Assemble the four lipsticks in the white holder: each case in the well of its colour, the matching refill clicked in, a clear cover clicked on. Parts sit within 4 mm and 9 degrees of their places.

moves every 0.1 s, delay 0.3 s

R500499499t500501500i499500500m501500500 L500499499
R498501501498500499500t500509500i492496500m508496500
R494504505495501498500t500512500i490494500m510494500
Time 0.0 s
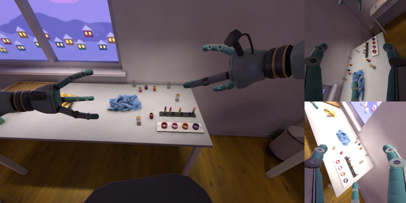C540 R545545335450550571577489562142t500418647i571541647m429541647e633555293 L450564330586523546537535414142t500582647i571459647m429459647e370589253

R487510513492501497500t500511500i491494500m509494500
R479518522490501496500t500507499i491495499m509495499
R473526530488502494500t500506500i491495500m509495500
R468532535487502494500t500505500i491495500m509495500
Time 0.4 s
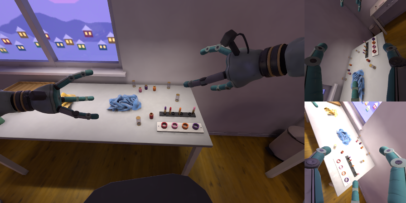C540 R544546336451553569578490562127t500429647i562536647m438536647e631554294 L450564331586523546537535414142t500582647i571459647m429459647e370589253

R467535536487502493500t500506500i490494500m510494500
R467537536486502493500t500507500i490494500m510494500
R468538535485503492500t500508500i490494500m510494500
R468539535484503492500t500508500i490494500m510494500
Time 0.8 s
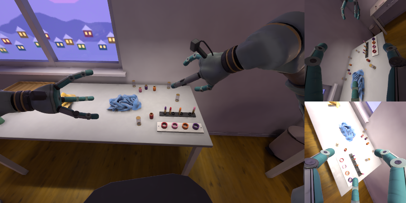C540 R534557347457567561578494562105t500436647i551530647m449530647e621553306 L450564331586523546537535414142t500582647i571459647m429459647e370589253

R469541534485503492500t500508500i490494500m510494500
R469542533485503492500t500508500i490494500m510494500
R471544532485503491500t500509500i489494500m511494500e450510523
R472545531484503491500t500512500i494497500m506497500
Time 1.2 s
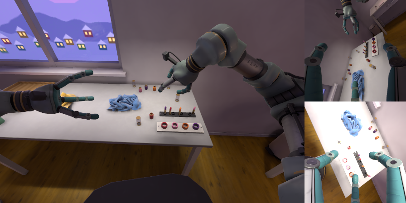C540 R522572360467582547580498560079t500446647i539522647m461522647e605554318 L450564330586523546537535414142t500582647i571459647m429459647e370589253

R474548529485504491500t500512500i495497500m505497500
R476550527486504492500t500512500i497498500m503498500
R479552524487503492500t500504499i493496498m507496498
R482554520487503492500t500513496i480489492m520489492
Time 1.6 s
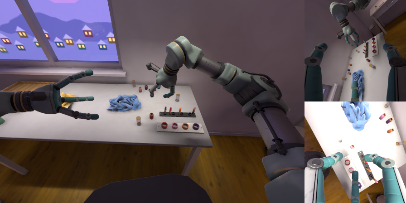C540 R511589372479593530582500557055t500459647i528517647m472517647e587557326 L450564330586523546537535414142t500582647i571459647m429459647e370590252

R487551515488503492500t500504499i496498499m504498499
R491546510489503493500t500512497i490494496m510494496
R496535506491502494500t500498502i511506504m489506504
R499524503492502495500
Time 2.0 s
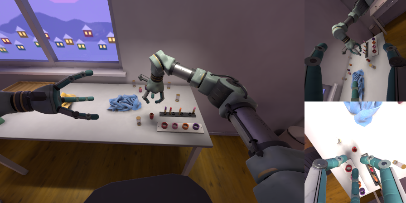C540 R503609380491599513585501553027t500472645i516509643m484509643e568561330 L450565330586523546537535414142t500582647i571459647m429459647e370589252

R500512500495501496500
R501504499497501498500i504502501m496502501
hold
Rt500499500
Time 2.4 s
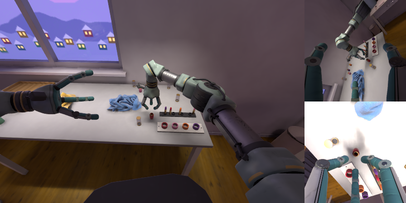C540 R502622383499600501586501551038t500472646i523513646m477513646e553564330 L450564330586523546537535414142t500582647i571459647m429459647e370589252

hold
hold
hold
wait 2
R502498497
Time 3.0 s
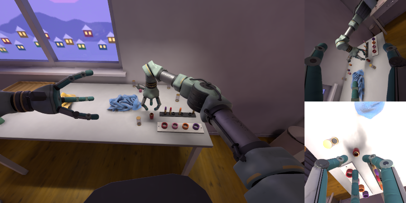C540 R502623383500600500586500550042t500470646i525514647m475514647e549564330 L450564330586523546537535414142t500582647i571459647m429459647e370589252

R503497497
hold
R502498498
hold
hold
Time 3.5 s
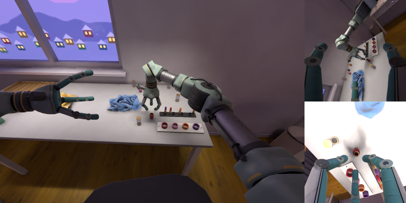C540 R502623382500600500586500550042t500470646i525514647m475514647e550564330 L450564330586523546537535414142t500582647i571459647m429459647e370589252

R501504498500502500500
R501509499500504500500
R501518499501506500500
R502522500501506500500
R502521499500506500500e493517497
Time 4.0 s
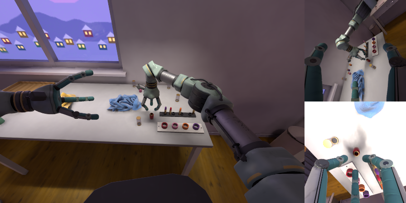C540 R502624382500600500587500549042t500470646i525514647m475514647e550565330 L450564330586523546537535414142t500582647i571459647m429459647e370589252

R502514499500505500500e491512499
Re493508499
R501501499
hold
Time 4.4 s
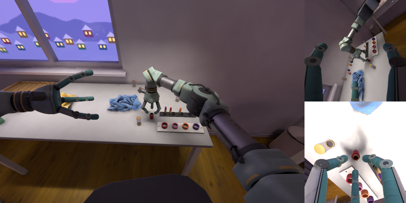C540 R502631383500600500591500542042t500470646i525514647m475514647e549569329 L450564330586523546537535414142t500582647i571459647m429459647e370589252

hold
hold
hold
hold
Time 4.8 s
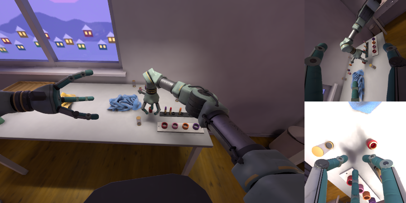C540 R502632383500600500591500541042t500470646i525514647m475514647e549571329 L450564330586523546537535414142t500582647i571459647m429459647e370589252

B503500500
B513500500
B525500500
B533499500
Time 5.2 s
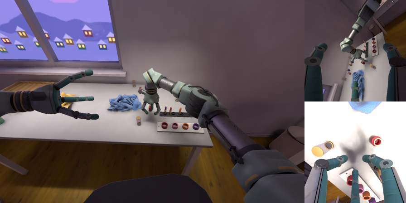C540 R502632383500600500591500541042t500470646i525514647m475514647e549571329 L450564330586523546537535414142t500582647i571459647m429459647e370589252

L501501505 B534499500
B526499500
B513500500
hold
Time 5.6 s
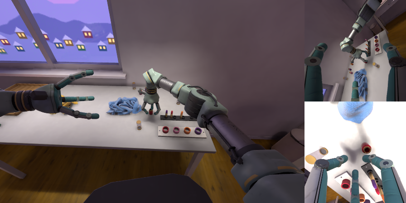C540 R502633384500600500591500541042t500470646i525514647m475514647e548571328 L450565331586523546537534414142t500582647i571459647m429459647e371590251

hold
hold
hold
hold
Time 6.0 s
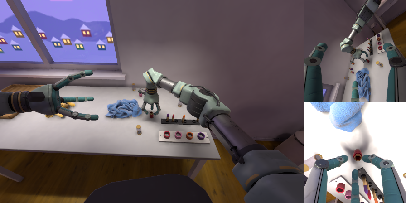C541 R502632382500600500591500541042t500470646i525514647m475514647e550571328 L450564329586523546537535414142t500582647i571459647m429459647e370589251

hold
hold
hold
hold
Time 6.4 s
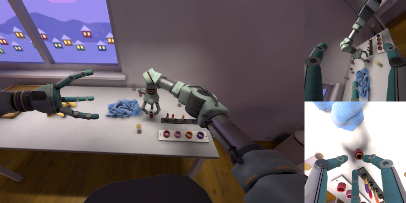C540 R502633383500600500591500541042t500470646i525514647m475514647e548571329 L450564330586523546537534414142t500582647i571459647m429459647e370589252

hold
hold
R501499503500503500500
R501498506500506500500
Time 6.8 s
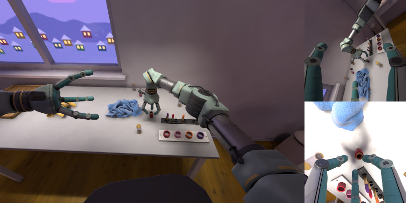C540 R502632383500600500591500541042t500470646i525514647m475514647e549571329 L450564330586523546537535414142t500582647i571459647m429459647e370589252

R500498507500508500500
R500498505500508500500
R501499503
hold
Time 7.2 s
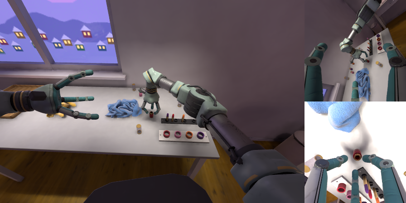C540 R502632385500600500593500537042t500470646i525514647m475514647e547571329 L450564330586523546537535414142t500582647i571459647m429459647e370589252

hold
hold
hold
hold
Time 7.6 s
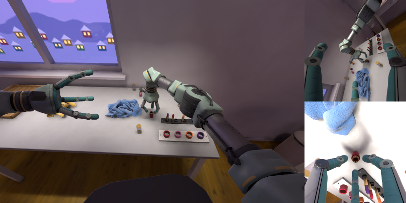C540 R502632386500600500595500531042t500470646i525514647m475514647e543570328 L450564330586523546537535414142t500582647i571459647m429459647e370589252

hold
R501503498
R502507498
R502513497
R502516497500501501500
R501516497
R501512498
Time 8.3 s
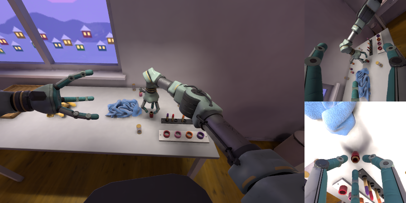C540 R502634386500600500595500531042t500470646i525514647m475514647e542571328 L450564330586523546537535414142t500582647i571459647m429459647e370589252

R501507498
hold
hold
hold
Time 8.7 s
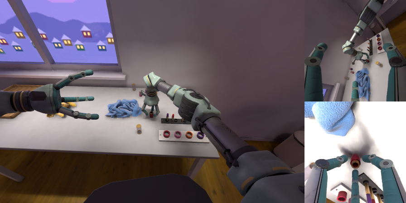C540 R502640386500600500595500530042t500470646i525514647m475514647e542574327 L450564330586523546537535414142t500582647i571459647m429459647e370589252

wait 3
R502498497t500508500i493496500m507496500
R502497497t500511500i490494500m510494500
Rt500512500i490494500m510494500
R501497497t500507497i490494495m510494495
R501492497t500516492i478487487m521488487
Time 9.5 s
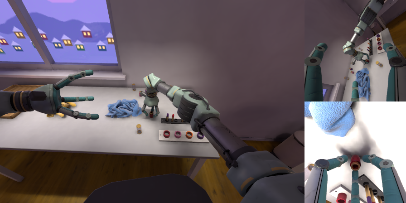C540 R502641386500600500595500530039t500472646i524514647m476514647e541575327 L450564330586523546537535414142t500582647i571459647m429459647e370589252

R502487497501500500500t500521488i473484481m527485481
R504481494504500501500t500523487i472484480m528485481
R507479490507500502500t500524486i470483478m529484479
R508477487509500503500t500525486i469483477m530483478
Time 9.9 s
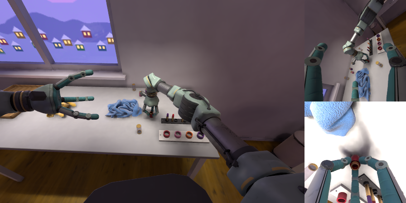C540 R502640386500600500595500530020t500481646i516509646m484509646e542574328 L450564330586523546537535414142t500582647i571459647m429459647e370589252

R509478485510500504500t500525485i468482475m531482476
R512480478510500504500t500526484i468481474
R516482472511500504500i467481474m532481475
R519483466512500504500t500526484i467481473m532481474
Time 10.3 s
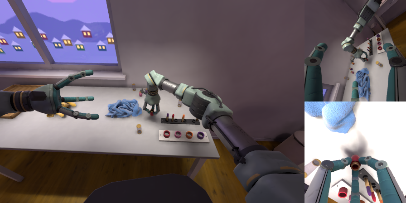C540 R503633384498600507595500531019t500482645i516509646m485509645e555573329 L450564330586523546537535414142t500582647i571459647m429459647e370589252

R523486457511500504500m533481474
R527489450508500503500i467480473
R530496446502500501500m533481473
R529502447495500498500
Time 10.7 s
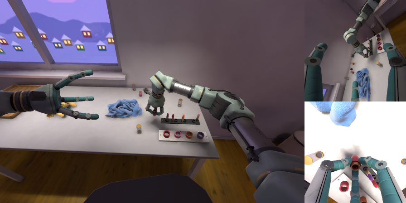C540 R508626375493597522595500530019t500483645i515509646m485509645e574574328 L450564330586523546537535414142t500582647i571459647m429459647e370589252

R525509455488499496500
R519514466483499494500 L501499499
R512515480480499494500
R505513491481500494500
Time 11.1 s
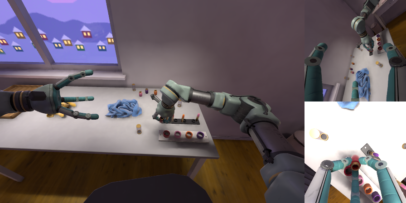C540 R518624357491596527595501530019t500483645i516509646m485509645e591575323 L450564330586523546537535414142t500582647i571459647m429459647e370589252

R501506497487500496500
R500502498
hold
hold
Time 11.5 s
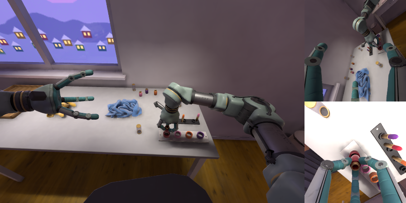C540 R524630348498600505595500531019t500483645i516509646m485509645e592575323 L450564330586523546537535414142t500582647i571459647m429459647e370589252

hold
hold
hold
hold
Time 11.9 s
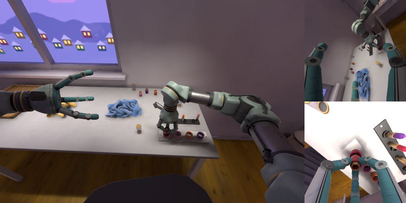C540 R524631347500600500595500531019t500483645i516509646m485509645e590574323 L450564330586523546537535414142t500582647i571459647m429459647e370589252

R500499500
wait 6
R501500499
R501501499
R502502499501500499500
R502503500
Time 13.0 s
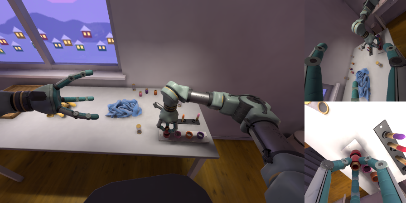C540 R524631348500600500595500531019t500483645i516509646m485509645e590574323 L450564330586523546537535414142t500582647i571459647m429459647e370589252

R501504499
R500505499
R500506499
R501505499t500527483i466480472m532480474
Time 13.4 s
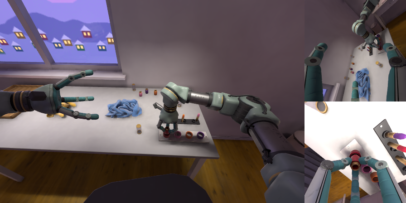C540 R524632348501600501595499531019t500483645i516509646m485509645e590575323 L450564330586523546537535414142t500582647i571459647m429459647e370589252

R501505499
R501505499
R501505499
R501505499
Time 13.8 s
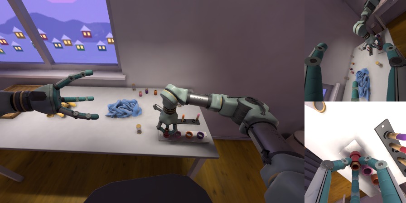C540 R524634348501600501595499531019t500483645i515509646m485509645e590576323 L450564330586523546537535414142t500582647i571459647m429459647e370589252

R501505499
R501505499
R501504499
hold
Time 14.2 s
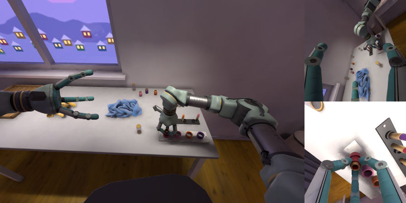C540 R524637348501600501595499531019t500483645i515509645m485508645e590577323 L450564330586523546537535414142t500582647i571459647m429459647e370589252

hold
R501499499
hold
hold
